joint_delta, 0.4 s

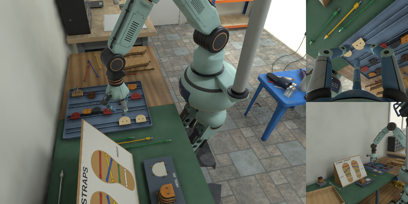R joints -16 29 111 -2 35 88, 440 132 134, 0 1 -100, 33 -94 -1, 39, tips 0 -27 147, 24 14 147, -24 14 147. Torso joints 311. Base. Camera 460 800 797, -18 -70 -69, -97 24 0

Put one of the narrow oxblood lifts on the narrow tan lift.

R609530447511519545501t500500501i500500500m500500500 B500500500
